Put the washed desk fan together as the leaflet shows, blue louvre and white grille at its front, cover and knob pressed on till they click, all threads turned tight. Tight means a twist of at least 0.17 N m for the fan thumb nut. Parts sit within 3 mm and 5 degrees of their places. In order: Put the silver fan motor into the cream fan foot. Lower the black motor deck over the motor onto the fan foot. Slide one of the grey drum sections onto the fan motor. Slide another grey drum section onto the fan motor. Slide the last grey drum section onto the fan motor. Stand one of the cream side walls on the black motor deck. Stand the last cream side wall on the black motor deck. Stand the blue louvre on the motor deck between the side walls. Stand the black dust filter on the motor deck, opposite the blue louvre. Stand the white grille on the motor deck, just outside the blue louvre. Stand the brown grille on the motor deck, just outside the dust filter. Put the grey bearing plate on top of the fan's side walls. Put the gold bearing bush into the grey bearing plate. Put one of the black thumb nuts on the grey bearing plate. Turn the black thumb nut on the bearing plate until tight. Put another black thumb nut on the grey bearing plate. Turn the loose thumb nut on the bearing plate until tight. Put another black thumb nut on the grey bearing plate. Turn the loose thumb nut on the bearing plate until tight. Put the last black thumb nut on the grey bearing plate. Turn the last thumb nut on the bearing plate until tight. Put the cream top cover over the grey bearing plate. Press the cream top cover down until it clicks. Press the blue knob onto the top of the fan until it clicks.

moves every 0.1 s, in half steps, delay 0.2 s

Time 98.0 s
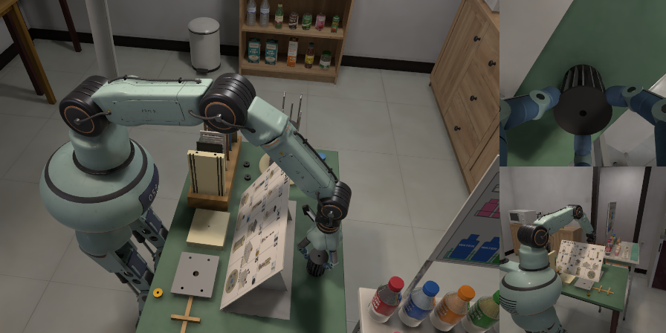C545 R556738402500600500600500500049t500468646i528516646m472516646e492620422

R500490500
R500476500
R499456501
R500438508499500501500
R505422531499496501500
R507412557500494500500
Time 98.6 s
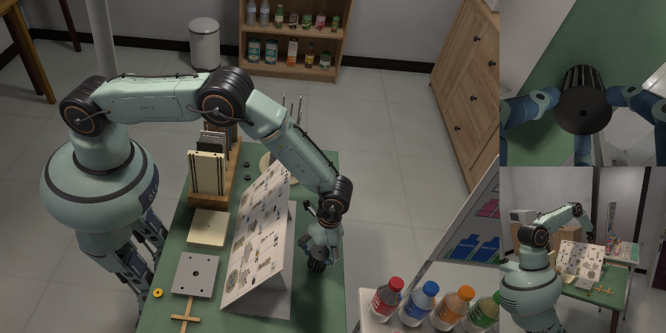C545 R556731402500600500600500500049t500468646i528516646m472516646e491616423

R511410572500492500500
R509412577501492501500
R508414578501492501500
R505414581500492500500
R499416583500494500500
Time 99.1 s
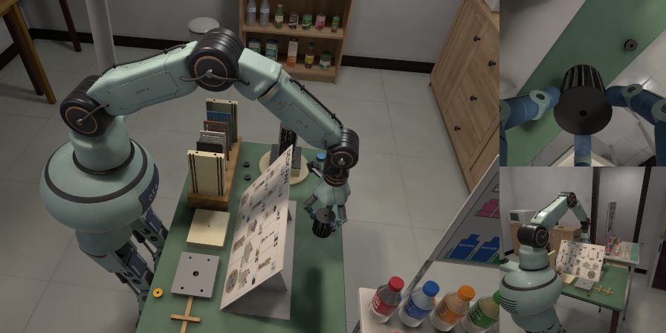C545 R558707419500600500600500507049t500468646i528516646m472516646e486600432

R492418585501494501500
R488420586501494501500
R485424586501494501500
R482426589501494501500
R479426589501494501500
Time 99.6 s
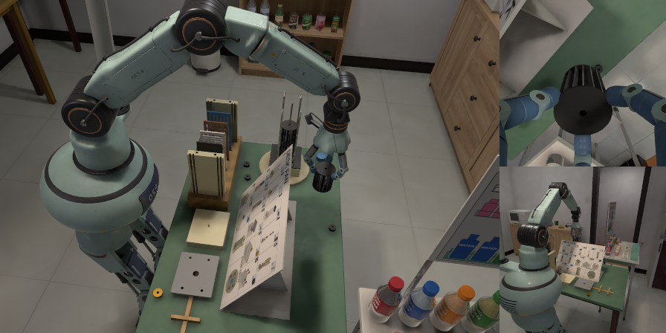C545 R556683444500600500599500513049t500468646i528516646m472516646e477584447

R476430591501492501500
R474432594500490500500
R474438594500490500500
R472442598501488501500
R469450601500484503500
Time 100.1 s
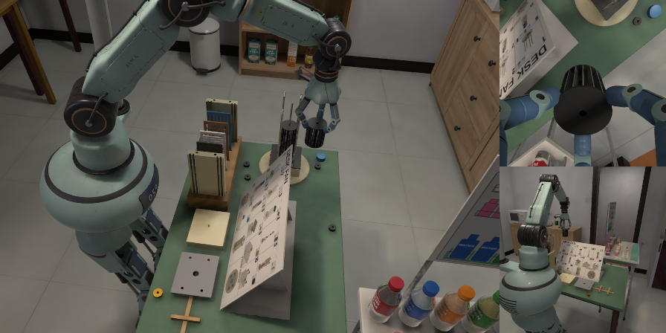C545 R551665467501600499598500520049t500468646i528516646m472516646e469576455

R468458605501480501500
R466468607501480501500
R466478604500482500500
R472506584500488500500
R483534558501494501500
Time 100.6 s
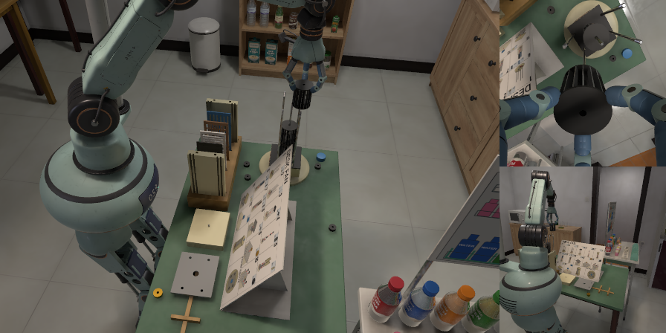C545 R542654496500600499593500536049t500468646i528516646m472516646e462572466

R492540530
R500528508
R500514500
R499506499
hold
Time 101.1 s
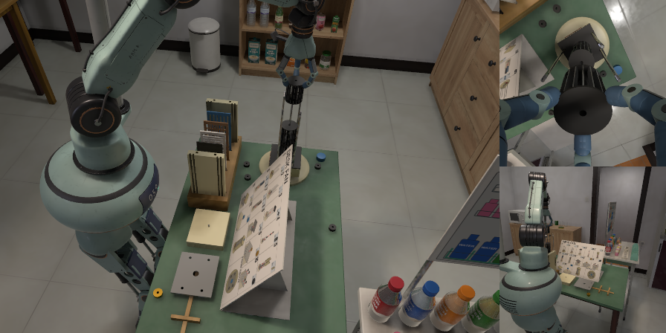C545 R539660507499600499592501540049t500468646i528516646m472516646e463574472

hold
hold
R499502499
R497506500
R499510501
R499512501
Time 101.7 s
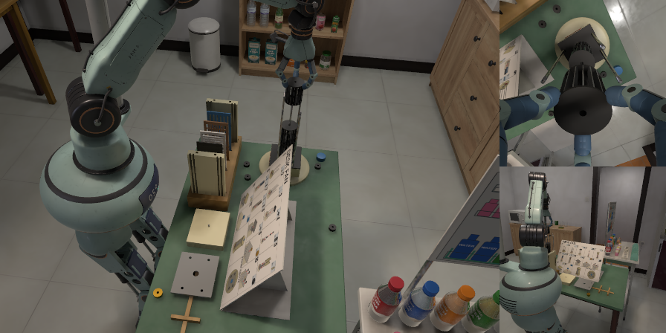C545 R538661506500600500592501540049t500468646i528516646m472516646e463574471

R500512500
R500510500
R500510500
R500510500
R500508500
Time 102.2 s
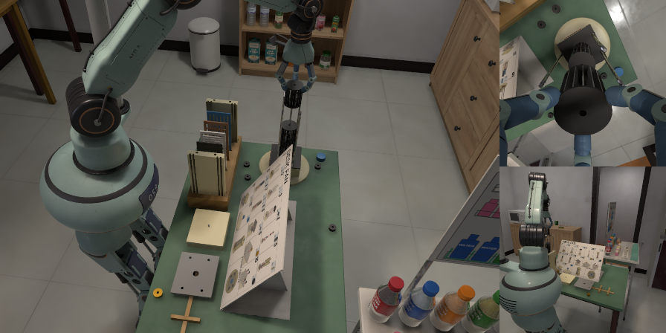C545 R538664507500600500592501540049t500468646i528516646m472516646e463574472

hold
hold
hold
R500506500
R501514499
R501524499501500501500
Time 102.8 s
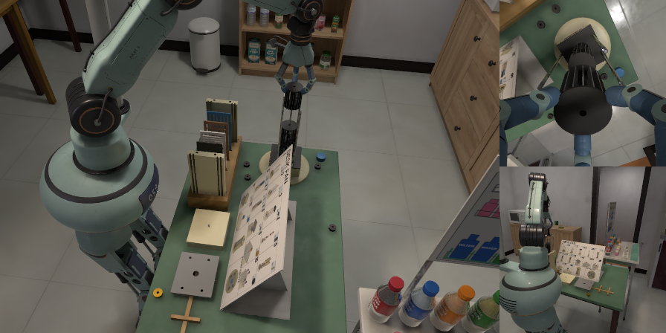C545 R538665507500600500592501540049t500468646i528516646m472516646e463575472

R501536499i492494497m508494497
R501552499501500501500
R500562500
R500556500
R500546500
